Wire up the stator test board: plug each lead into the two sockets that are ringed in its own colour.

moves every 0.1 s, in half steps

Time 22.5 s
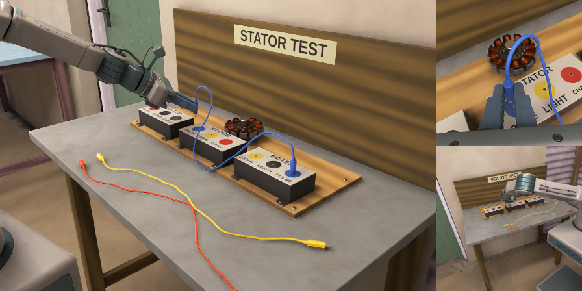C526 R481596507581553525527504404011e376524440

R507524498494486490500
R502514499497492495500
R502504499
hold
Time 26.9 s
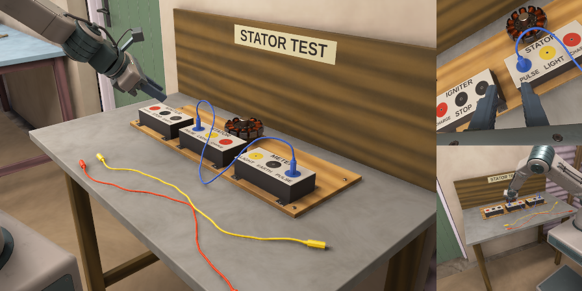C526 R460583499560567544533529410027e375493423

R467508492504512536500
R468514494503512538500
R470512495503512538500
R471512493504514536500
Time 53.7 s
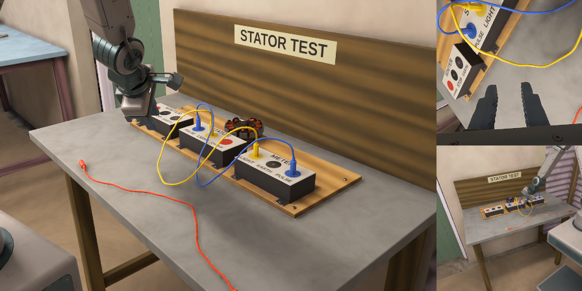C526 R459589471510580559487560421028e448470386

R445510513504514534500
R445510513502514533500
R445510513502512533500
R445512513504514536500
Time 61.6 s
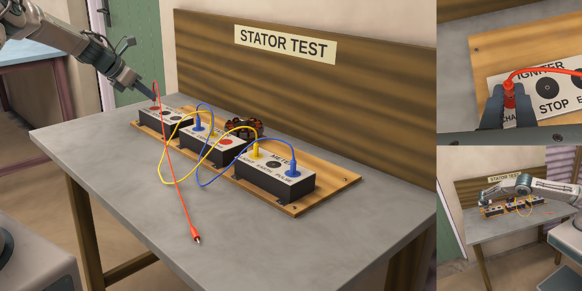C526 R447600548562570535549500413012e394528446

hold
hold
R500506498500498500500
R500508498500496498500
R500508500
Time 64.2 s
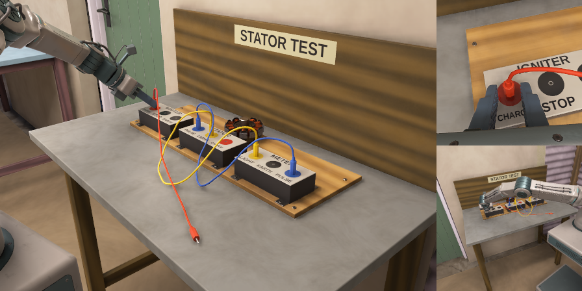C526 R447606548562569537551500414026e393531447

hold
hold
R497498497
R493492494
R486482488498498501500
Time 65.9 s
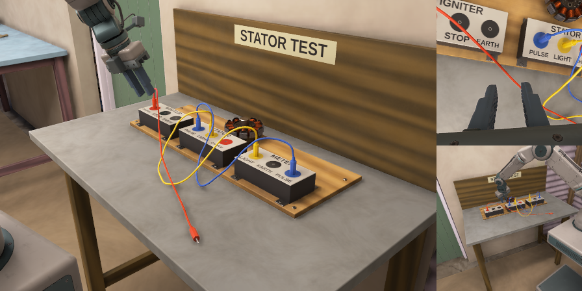C526 R452585502538592511579475444028e408486424

R537516402470482511500
R537516402470482511500
R537514402468482513500
R534514403468480513500
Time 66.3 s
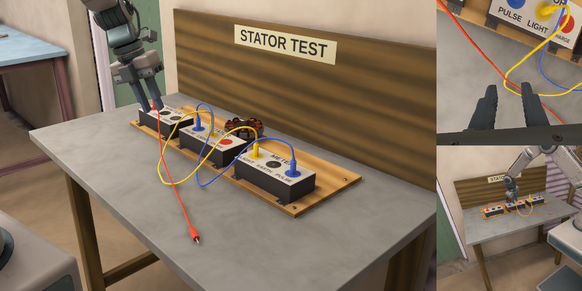C526 R459588482529596495588471461028e418480418

R534514403469480511500
R537514402470482511500
R536514404470482511500
R537516402469482511500
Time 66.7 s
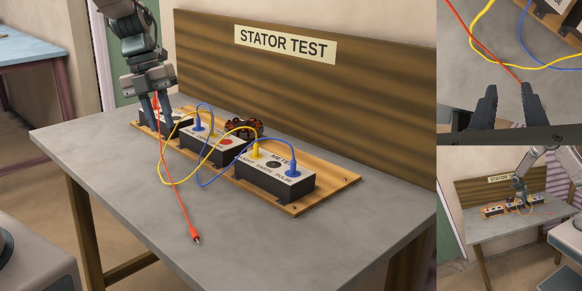C526 R467591461523595478594472481028e425478414

R535514401469480511500
R534514403469480511500
R536514404470482511500
R536516404470482511500
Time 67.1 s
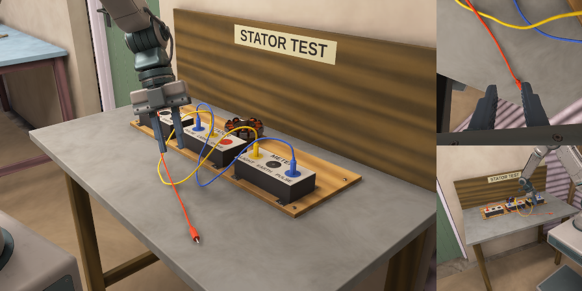C526 R474595440520590460598479500028e431478412

R534516405469480511500
R532524413469480511500
R529536423470482511500
R525550434470482511500
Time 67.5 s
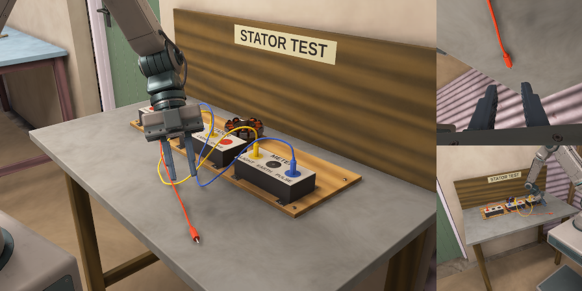C526 R481601422519581444598489518028e437481414

R520560445471482509500
R515560456475484508500
R511552466480486507500
R508534477486492505500
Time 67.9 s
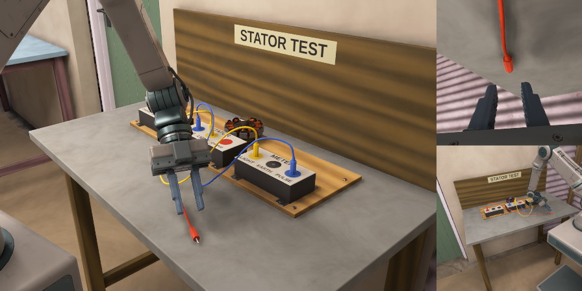C526 R484613413521571433595500530028e442493422

R502516490
hold
hold
hold
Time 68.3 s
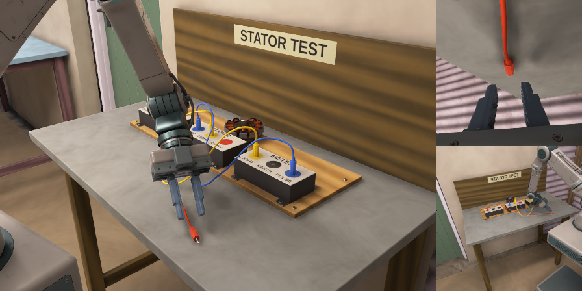C526 R484614412521570432595500530028e443495424

R502504499
R503510497
R503516495
R502522492
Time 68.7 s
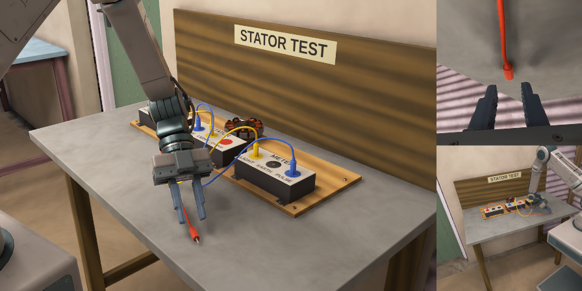C526 R484616412521570432595500530028e444496425

R502526492500498500500
R502526492
R501520496
R500514498
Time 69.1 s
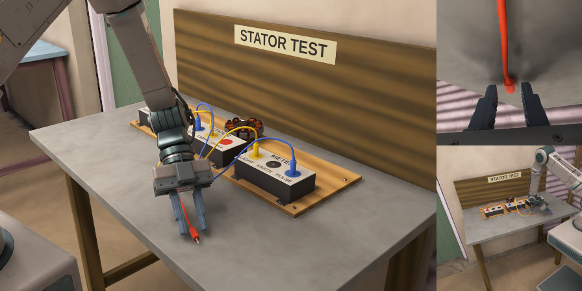C526 R485621410522570432595500531028e445500427

R500508500
hold
hold
R500500500500500500473
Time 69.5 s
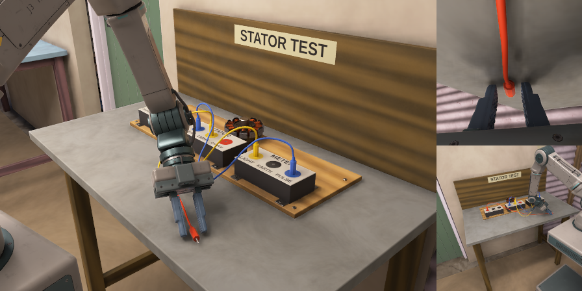C526 R485622410522570433595500531028e445501427

hold
hold
hold
R500498500
R501492502504502499500
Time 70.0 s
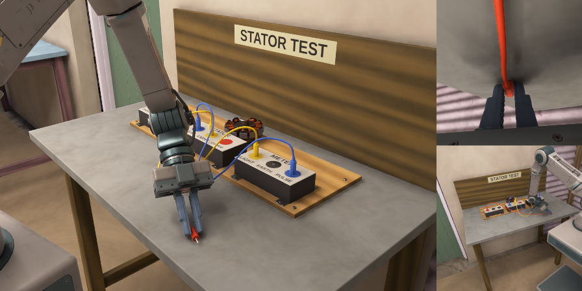C526 R485622410522571433595500531011e445501427

R501484506509504498500
R501472511516506496500
R502462515522506493500
R503452519529508493500
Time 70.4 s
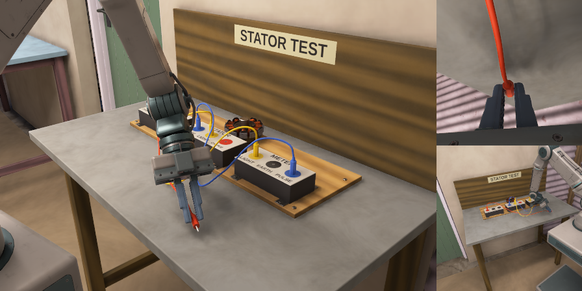C526 R485616413522578442596492526011e443493422

R506448526533508492500
R508450535535508492500
R507456539535508492500
R508460543533508492500
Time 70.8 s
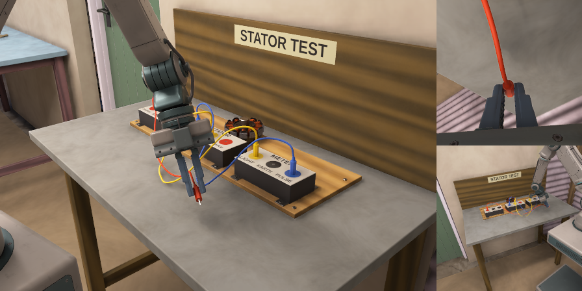C526 R487605420525589462597480517011e440480411

R509462546533508490500
R510464550535506490500
R510462550535506492500
R510460550535508492500
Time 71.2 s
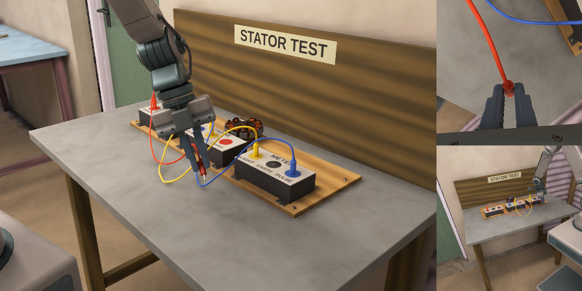C526 R489597431530594483596471506011e436473402

R512460552537506493500
R509464556536506495500
R510468558536508495500
R511476563536508496500
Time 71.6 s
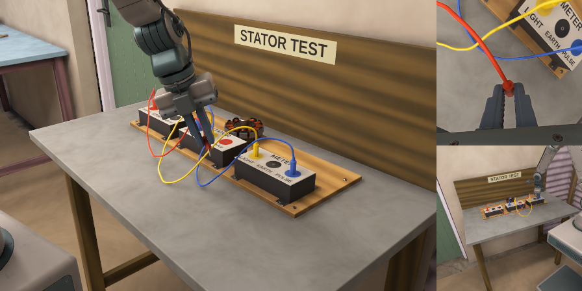C526 R491589443534594507594467492011e433468396

R510484566535506498500
R509490570535506498500
R509496572537508501500
R506498576536508503500
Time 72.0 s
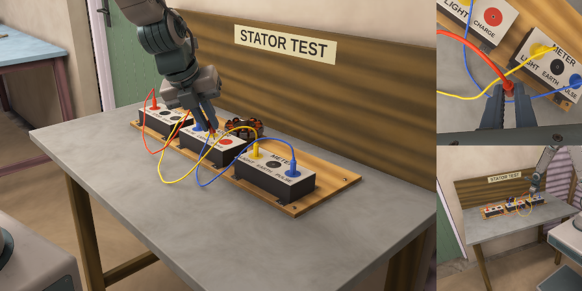C526 R493588456535590527593469480011e435469396

R510496575536506503500
R510500575536506505500
R513508573535508507500
R516522570534508511500
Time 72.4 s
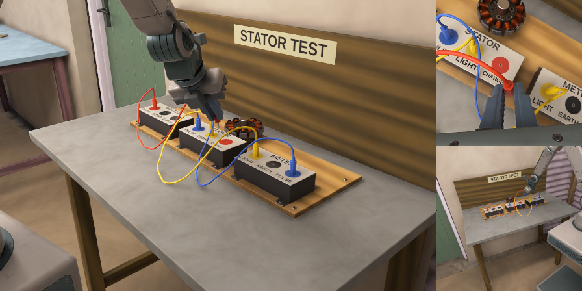C526 R496588474534580549592481467011e441473399

R519534564532508512500
R520542552528510511500
R517546539524510512500
R509540523518508511500
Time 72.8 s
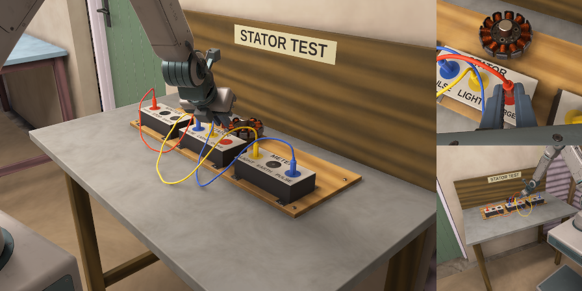C526 R500597484531572562591496458011e454483403

R506530510510504509500
R501516502505502503500
hold
hold
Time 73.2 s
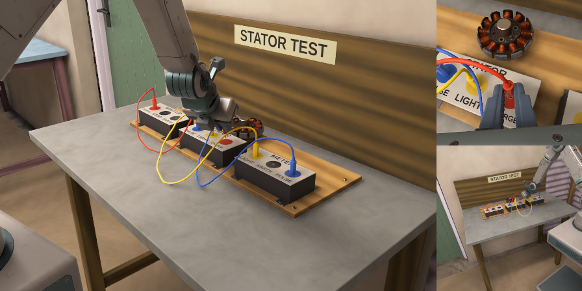C526 R501600485531570564590500457011e459486404

hold
hold
R500506500
R500510500502500500500
R500510502
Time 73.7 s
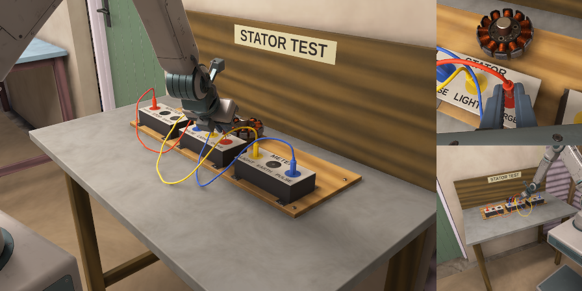C526 R501601485531570564590500457011e459487405

R500508500
R500508500
R500510500
R500512500
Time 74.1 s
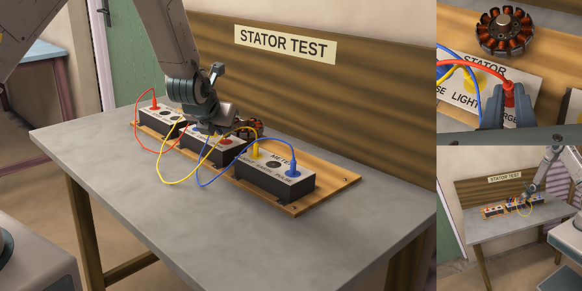C526 R501603485531570565590501457011e460488406

R500512500
R498520500
R498530500
R500536500
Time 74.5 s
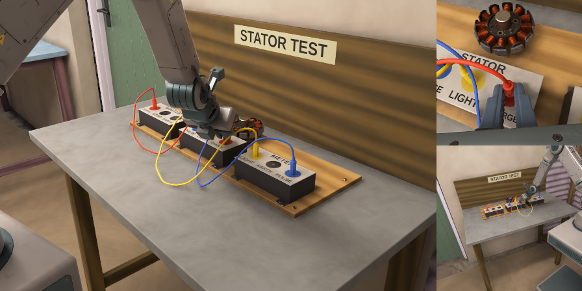C526 R501606485531569566590500457011e461490407

R500540500
hold
hold
R500522500
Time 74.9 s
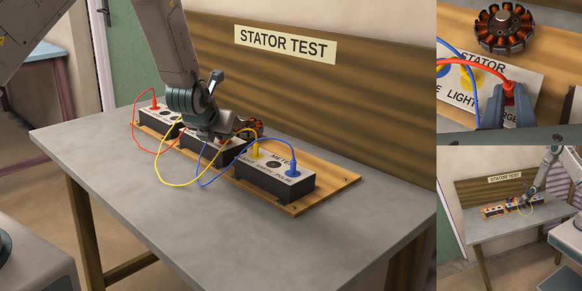C526 R501606485532568567590500457011e461491408

R500510500
R500504500
R500498500
hold
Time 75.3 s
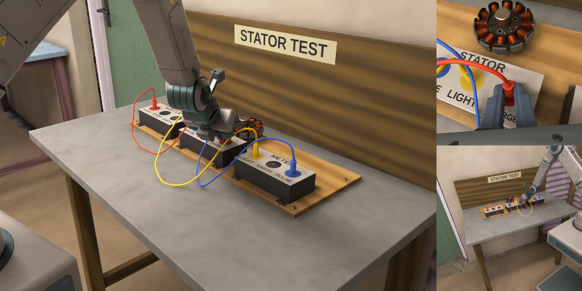C526 R501606485531569565590501457011e461490407

hold
R499498498500500500515
hold
hold
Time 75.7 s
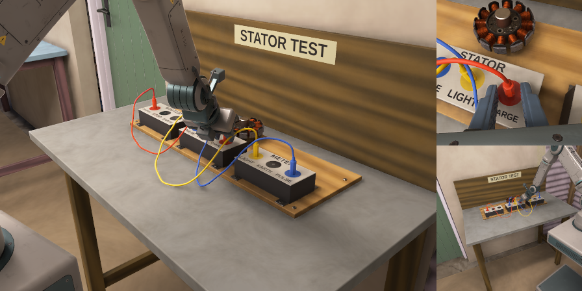C526 R500606485531570565590501457026e461490407

R500500500
R500500500
R499496496
R496490491
R492480484
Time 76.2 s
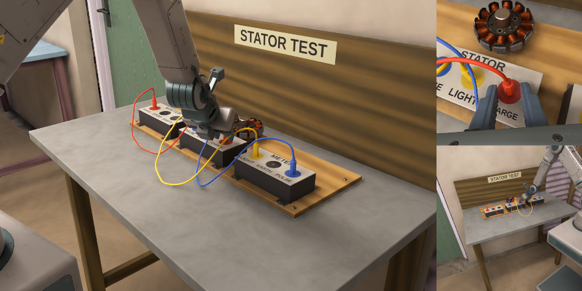C526 R500605484531570565590500457026e460489406

R489470477
R486456472
R487444470
R487432470
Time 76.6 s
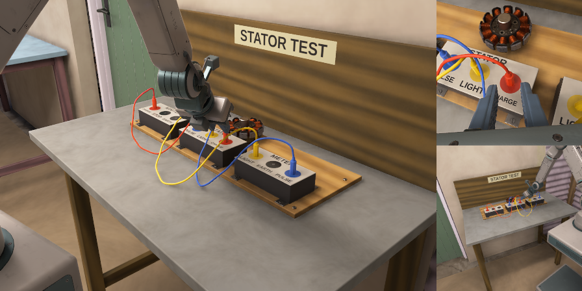C526 R498598479531570565590500457026e456481399

R488424472
R489416477
R491412479500500500540
R490414481500500500540
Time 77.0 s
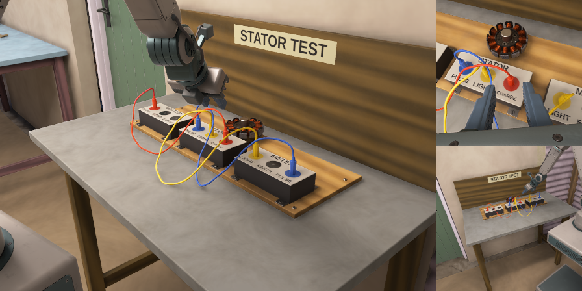C526 R495579473531570565590500457047e449470386

R494418484500500500533
R497430489
R498444491
R497468495
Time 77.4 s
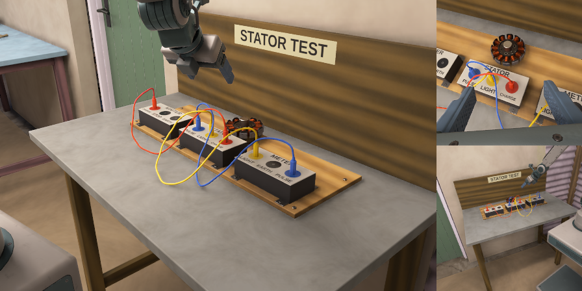C526 R494563470531570565590500456080e444464374

hold
hold
R501502502
hold
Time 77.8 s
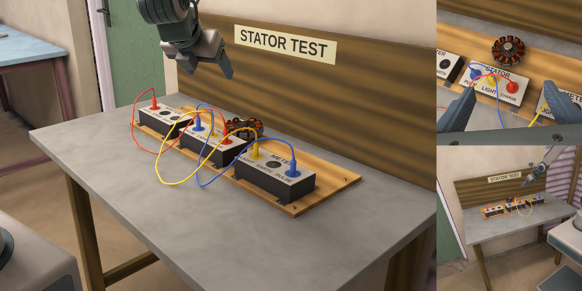C526 R493562470531570565590500457080e444464373

hold
hold
hold
hold
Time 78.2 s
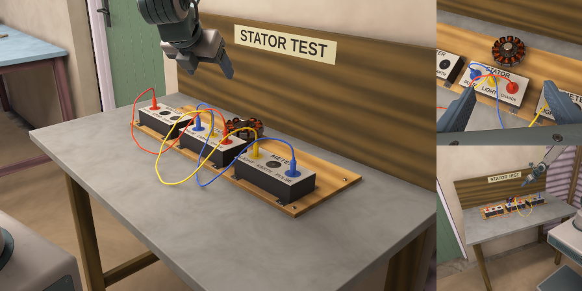C526 R494562470531570565590500457080e444464373

hold
hold
hold
hold
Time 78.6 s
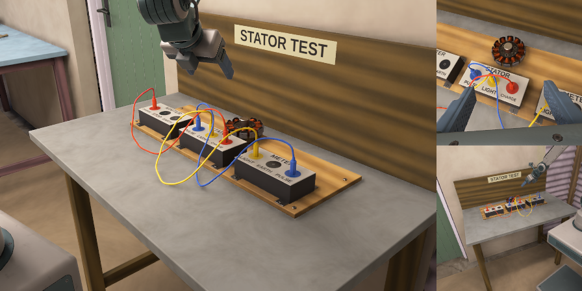C526 R494562470531570565590500457080e444464373

done
